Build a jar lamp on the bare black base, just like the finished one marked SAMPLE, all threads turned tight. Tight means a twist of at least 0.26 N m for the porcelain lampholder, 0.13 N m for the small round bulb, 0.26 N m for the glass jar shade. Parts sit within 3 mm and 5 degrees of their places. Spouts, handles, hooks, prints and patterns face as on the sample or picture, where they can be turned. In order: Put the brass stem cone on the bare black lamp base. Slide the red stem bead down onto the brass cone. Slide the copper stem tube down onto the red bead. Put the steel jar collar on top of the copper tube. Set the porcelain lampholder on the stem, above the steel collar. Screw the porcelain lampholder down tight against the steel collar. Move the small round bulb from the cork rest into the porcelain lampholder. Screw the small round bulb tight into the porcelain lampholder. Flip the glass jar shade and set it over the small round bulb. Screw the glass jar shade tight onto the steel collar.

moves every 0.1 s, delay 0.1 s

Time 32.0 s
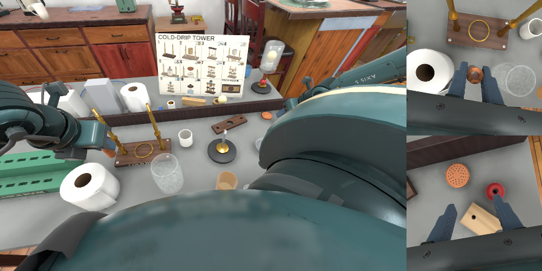C550 R591611379495588547599499513059e603503306 L435577308499591541600500503022e387558238 E462550

R522509513501515500500
R513505507501508500500
R506502503500503500500
hold
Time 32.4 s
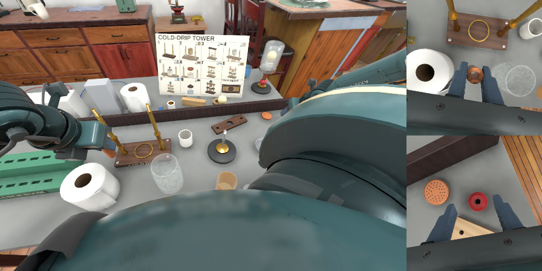C550 R599615383502588547600500496059e603509308 L435577308499591541600500503022e387558238 E462550

hold
R500509500
R501518501
R502524503
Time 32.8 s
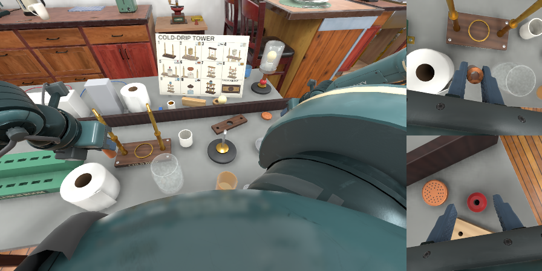C550 R599617383502588547600500496059e603510309 L435577308499591541600500503022e387558238 E462550

R502524506
R501521505
R500516503
R501508501
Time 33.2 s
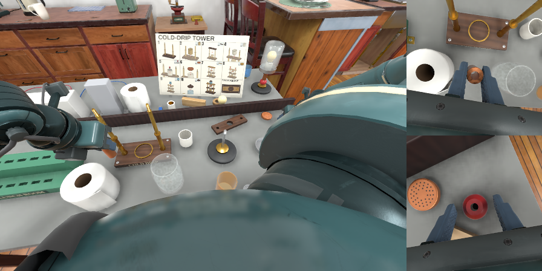C550 R599627385502588547600500496059e603517313 L435577308499591541600500503022e387558238 E462550

hold
hold
R500500500499500500476
hold
